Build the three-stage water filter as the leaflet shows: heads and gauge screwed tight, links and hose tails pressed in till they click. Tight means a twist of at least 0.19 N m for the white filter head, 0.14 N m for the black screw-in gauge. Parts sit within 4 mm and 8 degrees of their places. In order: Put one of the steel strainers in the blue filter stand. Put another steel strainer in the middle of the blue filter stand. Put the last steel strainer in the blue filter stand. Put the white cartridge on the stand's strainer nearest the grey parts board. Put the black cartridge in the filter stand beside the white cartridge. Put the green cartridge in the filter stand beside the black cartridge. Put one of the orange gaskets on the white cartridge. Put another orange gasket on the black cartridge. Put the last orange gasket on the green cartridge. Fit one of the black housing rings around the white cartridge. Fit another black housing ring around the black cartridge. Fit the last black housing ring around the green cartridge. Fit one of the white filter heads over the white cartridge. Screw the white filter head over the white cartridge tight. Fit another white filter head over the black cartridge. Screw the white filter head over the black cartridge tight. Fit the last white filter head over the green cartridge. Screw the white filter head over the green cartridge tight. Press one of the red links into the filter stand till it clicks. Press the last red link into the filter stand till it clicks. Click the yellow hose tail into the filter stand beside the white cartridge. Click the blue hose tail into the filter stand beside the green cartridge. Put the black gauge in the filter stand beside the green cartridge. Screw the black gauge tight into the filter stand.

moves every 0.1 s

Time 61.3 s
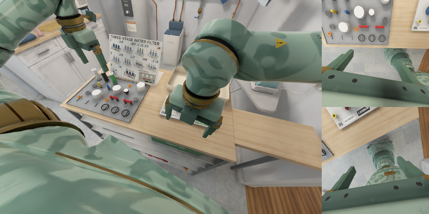C554 R519576288501600500586499450110e587516267 L432563348500600500586500450110e381537305 E530553

hold
R500500499
R498500499499501502500
R494500498498502504500e502503500 L500499499
R490500496496504507500e502504500
R485500494494507510500e505505499
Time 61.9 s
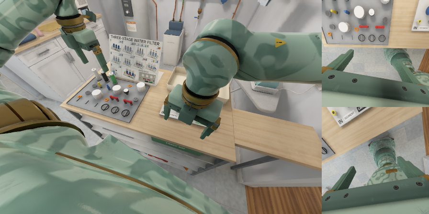C554 R516577288495600497585503447110e587517267 L432563348500600500586500450110e381537305 E530553

R481498494493509513500e505506499
R477496494491511516500e506510499
R473493493489513519500e508512499
R469489494486516522500e510515498
R466483497484519524500e509515498
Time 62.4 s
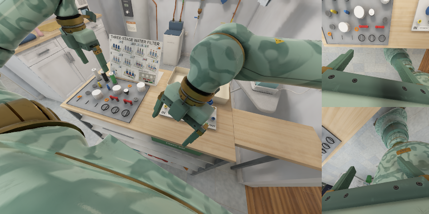C554 R503574285464592485568515428110e590522266 L432563348500600500586500450110e381537305 E530553

R465476502481523526500e510516497
R466468508477526529500e511518496
R469462515474529530500e512520495
R474457526471532531500e513522494
R482453537467534533500e512525494
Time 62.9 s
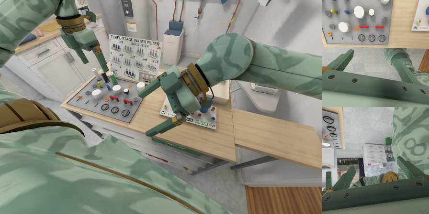C554 R486558291417553485519501402110e595531265 L432563348500600500586500450110e381537305 E530553

R494452550463536534500e513525492
R508456562459538534500e511525492
R523465572456539534500e511526491
R538478578454539535500e510527490
R545494577452538534500
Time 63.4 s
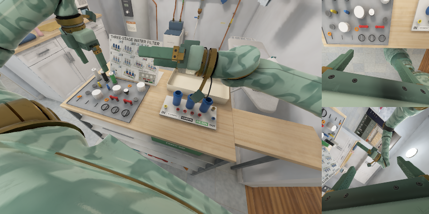C554 R493538324405500532477430433110e601542261 L432563348500600500586500450110e381537305 E530553

R532509562451531531500
R505520541451521528500
R483528525451515524500e479504516
R476537515452513520500e476501517 L499500500
R483543513453515516500e478499515
